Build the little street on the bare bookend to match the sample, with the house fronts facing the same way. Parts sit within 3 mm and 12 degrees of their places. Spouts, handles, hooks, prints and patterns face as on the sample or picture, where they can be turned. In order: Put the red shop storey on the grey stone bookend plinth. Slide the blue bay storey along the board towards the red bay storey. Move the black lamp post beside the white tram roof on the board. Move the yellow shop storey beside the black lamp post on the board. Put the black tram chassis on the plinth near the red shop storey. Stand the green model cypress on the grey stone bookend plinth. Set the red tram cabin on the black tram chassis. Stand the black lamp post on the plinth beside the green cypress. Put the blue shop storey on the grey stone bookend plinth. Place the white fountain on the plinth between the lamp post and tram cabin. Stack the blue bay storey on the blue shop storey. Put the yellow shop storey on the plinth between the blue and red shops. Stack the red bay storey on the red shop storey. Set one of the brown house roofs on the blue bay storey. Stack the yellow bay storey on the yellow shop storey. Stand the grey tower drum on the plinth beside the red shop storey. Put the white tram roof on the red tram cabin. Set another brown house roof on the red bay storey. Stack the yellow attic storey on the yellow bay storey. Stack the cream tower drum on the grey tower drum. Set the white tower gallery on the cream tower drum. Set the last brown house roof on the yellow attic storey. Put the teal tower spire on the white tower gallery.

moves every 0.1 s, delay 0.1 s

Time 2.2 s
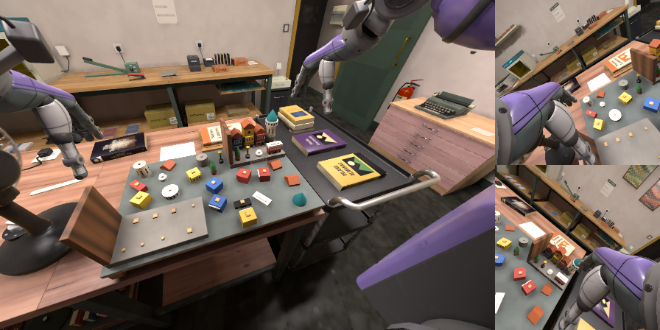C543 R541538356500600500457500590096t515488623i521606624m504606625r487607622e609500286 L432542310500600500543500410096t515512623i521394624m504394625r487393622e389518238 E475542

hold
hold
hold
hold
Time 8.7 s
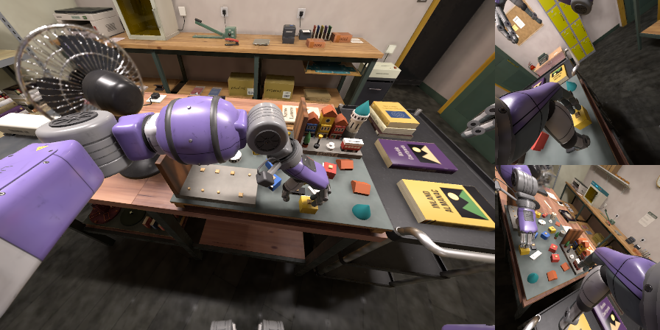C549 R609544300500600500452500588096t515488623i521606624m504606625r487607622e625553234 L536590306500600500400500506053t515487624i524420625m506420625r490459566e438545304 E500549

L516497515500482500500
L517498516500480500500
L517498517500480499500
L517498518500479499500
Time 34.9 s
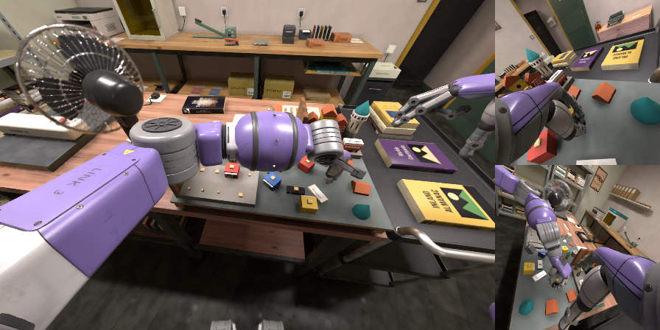C549 R590550319484599498427489567096t515488623i523606624m506606625r490540566e620556251 L566600329510599496428504431011t515467624i524441625m506443625r490457556e468547304 E500549

R466499526502487502500e491492528
R464499525502487501500e490490529
R465497523502487500500e490486528
R466498522502488499500e491484527
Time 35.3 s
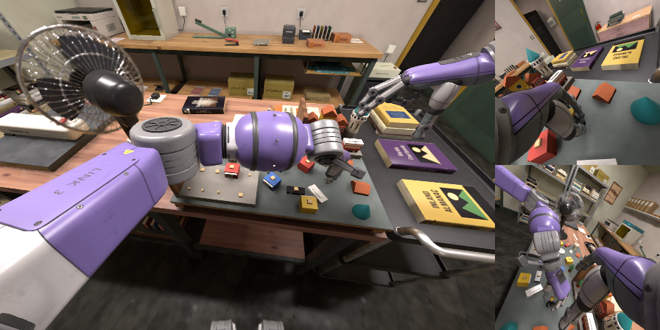C549 R574550330483598497415487550096t515488623i523606624m506606625r490540566e615551266 L566601329510599496428504431010t515467624i524441625m506443625r490457556e468547304 E500549

R468495520502489498500e491481525
R471496518502490497500e491480523
R475495515502491496500e492479519
R478496513502492495500e492479516
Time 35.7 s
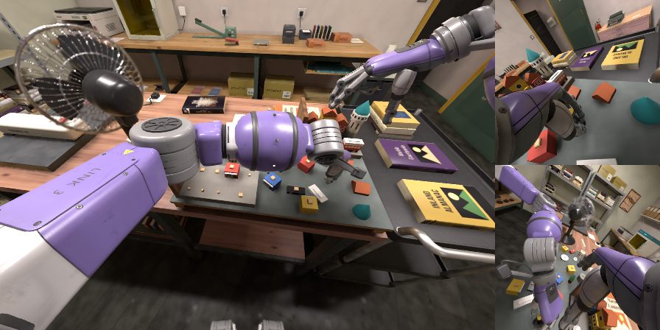C549 R563548337487599497408489538096t515488623i523606624m506606625r490540566e613545274 L566600329510599496428504431010t516467624i524441625m506443625r490457556e468547304 E500549

R482495512502494495500e492479514
R486496511502495495500e493480512
R488497510502496495500e494482510
R491497508502497496500e496484507
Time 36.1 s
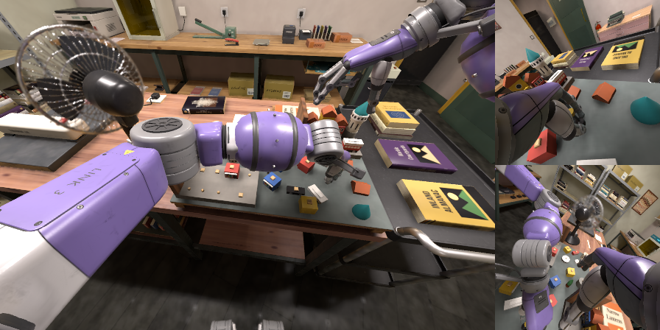C549 R556546342495600498404496529096t515488623i523606624m506606625r490540566e609536281 L566601329510599496428504431010t515467624i524441625m506443625r490457556e468547304 E500549

R494497506501498497500e497486505
R496498505501499497500e497490504
R498498503501499498500e498493502
hold
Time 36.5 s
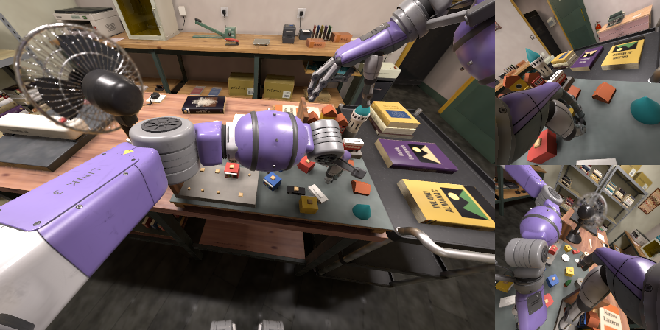C549 R554545345500600500404500526096t515488623i523606624m506606625r490540566e607530283 L566600329510599496428504431011t516467624i524441625m506443625r490457556e468547304 E500549

R500500500
hold
hold
Rt500502501i500495501m500498500 L500501500501500500500t500493498m500504499
Rt500507501i500489501m500492500 L500502500t500497500i500501500m500501500
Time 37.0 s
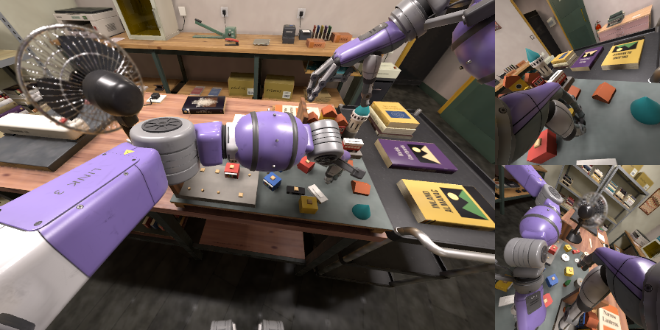C549 R554545345500600500404500526096t515488623i523605624m506606625r490540566e607530283 L566600329510599496428504431011t516467624i524441625m506443625r490457556e468547304 E500549

Rt500511501i500486501m500488500 Lt500501500i500499500m500499500
Rt500512501i501488500m500488500 Lt500501500i500499500m500498500
Rt500512500i501489500m500488500 L500501501t500502500i500498500m500498500
Rt500512500i500491500m500488500 Lt500503500i500497500m500497500
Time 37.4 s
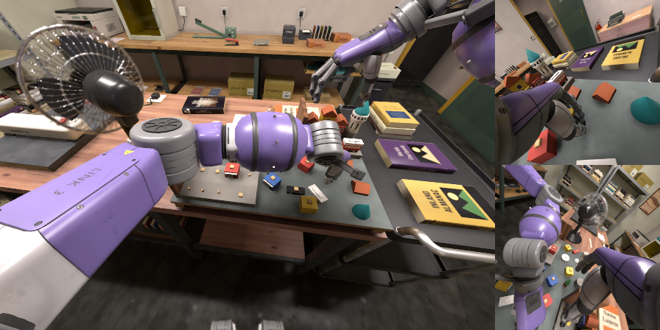C549 R554545345500600500403500526078t515499624i523590626m506594625r490540566e607530283 L566601330510599497428505431013t516468624i525440625m506441626r490457556e468547304 E500549

Rt500510500i500496500m500494500 L500500500t500506500i500495500m500494500r500500501
Rt500505500i500497500m500495500 L500499500t499509500i500493500m500489500r500502505
Rt500499500i500499500m500499500 L500496500500501500500t499510500i499495500m500492500r500503506
Rt500507499i500495499m500495499r500500499 L500491500t500506500m500496500r500502507
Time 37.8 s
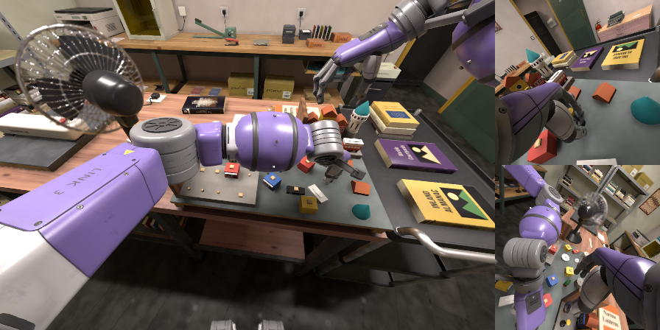C549 R554545345500600500403500526056t515511625i524582626m506583625r490540566e607530283 L566600330510599496428505431028t515475624i524433625m506432625r490459559e468547304 E500549

Rt500501500i500499500m500498500r500500499 L500486500t500499500r500501505
Rt500507500i500497500m500496500 L500482500
Rt500498500i500502500m500500501r500500501 L500479500t500497500r500500502
Rm500501500 L499477500
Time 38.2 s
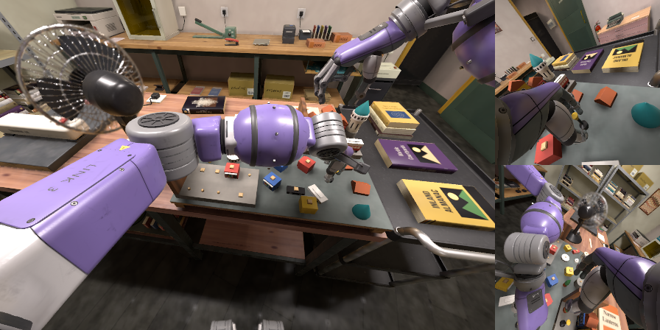C549 R554545345500600500404500526050t515514624i524579625m506580625r490540565e607530283 L566595330510599496427505432031t515477624i524432625m506430625r490460565e468545304 E500549

Ri500502500 L494477499
Rt500499500 L486478497500499500500
L473481495500498501500e474487506
L461484493500498501500e463488505
